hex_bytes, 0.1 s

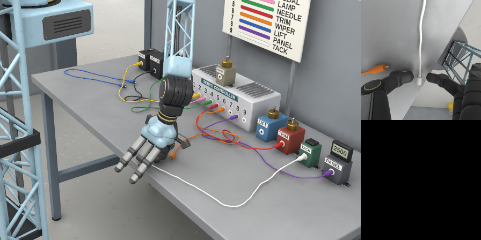R -56 854 1371, -25 96 9, -60 -8 -80, 28, tips 0 -29 159, 30 122 160, 0 23 160, -30 124 157. Camera 866, 2 45 89, 100 -4 0

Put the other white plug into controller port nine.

82280E744800800800D4A8008227F48007F380C800800800800800800
